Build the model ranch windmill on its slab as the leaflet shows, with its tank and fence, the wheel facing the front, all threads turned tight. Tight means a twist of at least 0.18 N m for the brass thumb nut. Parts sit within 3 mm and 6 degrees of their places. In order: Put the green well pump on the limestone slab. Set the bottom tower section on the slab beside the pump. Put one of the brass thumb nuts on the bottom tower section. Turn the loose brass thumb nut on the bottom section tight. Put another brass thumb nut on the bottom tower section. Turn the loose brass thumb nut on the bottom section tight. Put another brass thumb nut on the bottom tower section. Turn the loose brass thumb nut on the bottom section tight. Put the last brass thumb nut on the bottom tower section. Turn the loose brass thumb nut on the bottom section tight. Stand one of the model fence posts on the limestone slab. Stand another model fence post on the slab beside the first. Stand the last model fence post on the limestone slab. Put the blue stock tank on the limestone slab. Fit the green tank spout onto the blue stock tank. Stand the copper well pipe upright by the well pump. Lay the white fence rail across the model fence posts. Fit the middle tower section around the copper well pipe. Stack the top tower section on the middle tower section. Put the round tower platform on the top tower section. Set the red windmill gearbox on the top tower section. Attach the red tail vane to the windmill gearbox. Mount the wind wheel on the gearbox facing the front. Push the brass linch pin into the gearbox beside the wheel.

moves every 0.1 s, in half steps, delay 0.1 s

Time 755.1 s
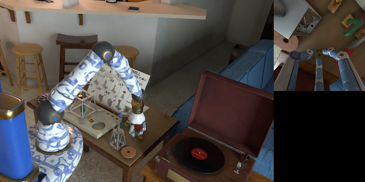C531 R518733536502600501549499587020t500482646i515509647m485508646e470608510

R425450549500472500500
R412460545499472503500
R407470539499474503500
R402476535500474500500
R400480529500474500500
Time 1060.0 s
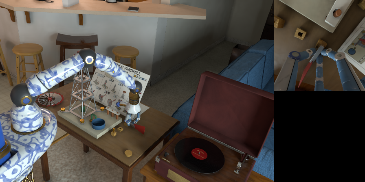C531 R513743566498600504561498580013t500480647i511506647m492505647e451634545

hold
Ri495497499
Rt500504499i496498498m503498499
Rt500509497i490494494m510494495
Rt500513494i485491490m515491491
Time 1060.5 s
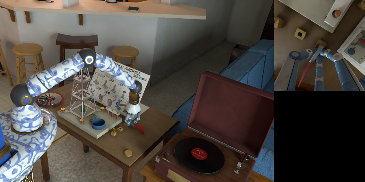C531 R513743566497600504561498580009t500481647i507505647m492505647e451635545

Rt500514493i485489489m515490489
Rt500514493m514490490
Ri486489490
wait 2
R500476500500498500500
R500450500500496500500
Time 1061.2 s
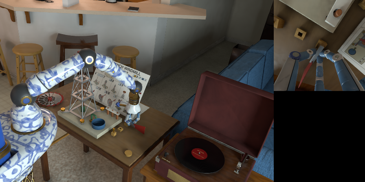C531 R513741566498600504560499580006t500482646i505505646m494505646e451633544

R495436503500490500500
R490434506500482500500
R480422505500470500500
R467408504500460500500
R451394500500450500500
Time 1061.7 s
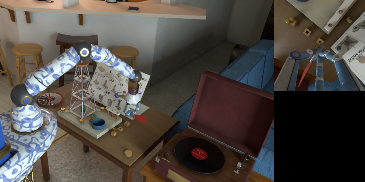C531 R509721567498600503542498591006t500482646i505505646m494505646e443620541

R439388496500444500500
R432382497499440498500e427420470
R430382501499438498500e426430468
R434384511500440500500e432444467
R438384517498442501500
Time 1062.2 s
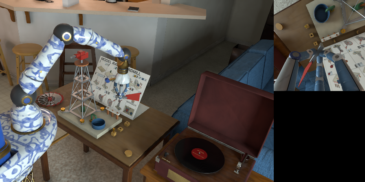C531 R491690568499600503489497599006t500482646i505505646m494505646e424600532

R441382530498446501500
R442384539500448500500
R441388546500452500500
R440392551498456501500
R434398557498460501500
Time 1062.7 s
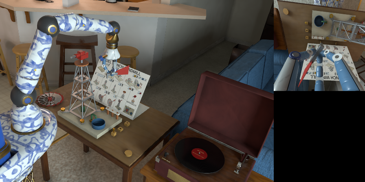C531 R475660578499600501446499584006t500482646i505505646m494505646e412593528

R428404559500464500500
R421412558500470500500
R415420557500472500500
R417436552500476500500
R420450542500482500500
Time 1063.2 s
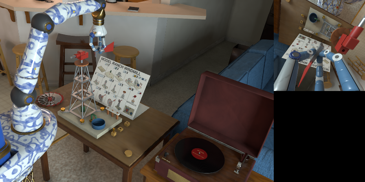C531 R455638593501600500425500566006t500482646i505505646m494505646e406592530

R431468533501486502500
R445486525501490502500
R467508516
R485522507
R497518502
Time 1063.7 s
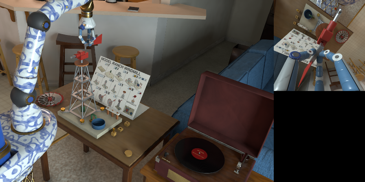C531 R443636599501600501420500560006t500482646i505505646m494505646e402591531

hold
hold
hold
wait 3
R497502499503496498500
R496506500509492495500
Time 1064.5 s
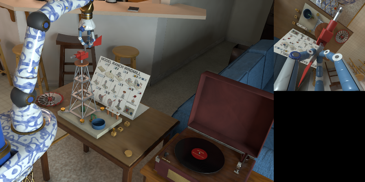C531 R442637599501600502419500559006t500482646i505505646m494505646e401591530

R493506500510490494500
R496504500510494496500
R499502498509498499500
R501502497507500500500
R501502497503500501500
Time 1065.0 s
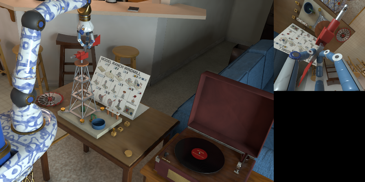C531 R442638599503599510417497555006t500482646i505505646m494505646e398589525

R501500497
R501500497497500499500
R501502497494500499500
R499504503493500500500
R499506506492500498500
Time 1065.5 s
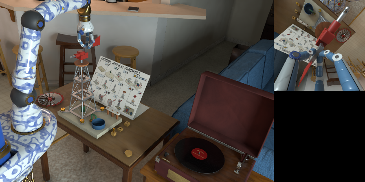C531 R442639599504600507417499555006t500482646i505505646m494505646e399589526

R498506504492500498500
R498508504494500499500
R499510503494500499500
R501510502
R500510500
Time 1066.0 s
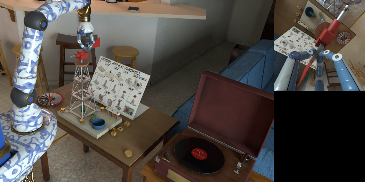C531 R442641599505600501417504555006t500482646i505505646m494505646e400590529

R500510500
R500508500
hold
hold
hold
hold
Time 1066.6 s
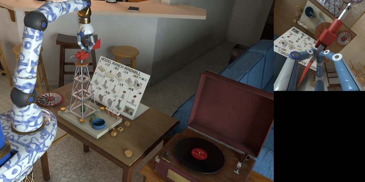C531 R442643599505600501417503555006t500482646i505505646m494505646e400590529

Rt500510496i490493494m511493494
Rt500503499i497498498m503498498
Rt500499500i501500500m499500500
Rt500499500i501500500m499500500
Rt500498499i502501499m498501499
Rt500498499m498501499
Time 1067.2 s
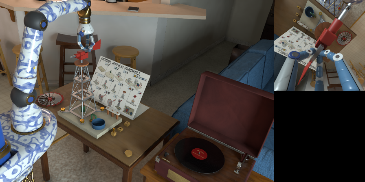C531 R442643599505600501417503555011t500479647i507506646m492506646e400590529

Rt500494500i508504500m493504500
Rt500492500i514507501m489506501
Rt500495500i512506501m490505501
Rt500499500i508503501m493503501
Rt500503500
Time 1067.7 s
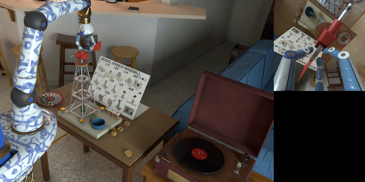C531 R442643599505600501417503555032t500472647i519512646m481511646e400590529

Rt500504500
R500496500
R500482500
R499468498
R499460498
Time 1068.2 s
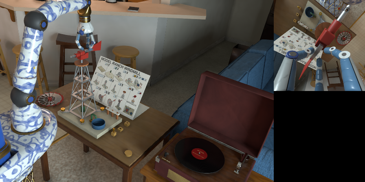C531 R441639599505600501417503555031t500476647i520512647m480512647e400590529

R498460501
R498468501
R500478500
R499488498
hold
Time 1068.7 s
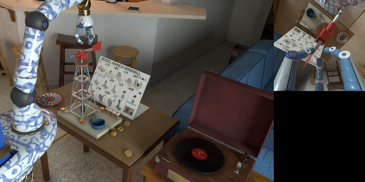C531 R441632599505600501417503555031t500476647i520512647m480512647e401590530

R500500500
hold
Rt500499500i501501500m499501500
Rt500490503i509505503m491505503
Rt500474505i526515505m474515505
Rt500456503i539522502m461523502
Rt500453497i541524497m459524497
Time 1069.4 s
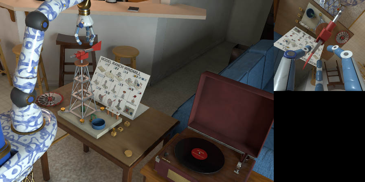C531 R441632599505600501417503555080t500452652i541524652m459524652e401590530

Rt500469496i530517495m470517495
Rt500483496
Rt500492498
hold
Rt500499499
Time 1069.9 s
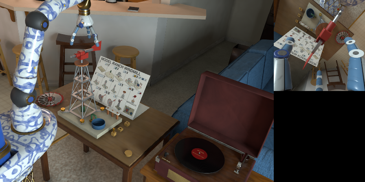C531 R441632599505600501417503555142t500417647i571541647m429541647e401590530

R495500503t500506500i497498500m503499500
R475500513t500511500i492496499m507496499
R455500526500498500500t500513500i490494499m510494499
R433504537500496500500t500511500i491495499m509495499
R418512542501496502500t500507500i490494500m510494500
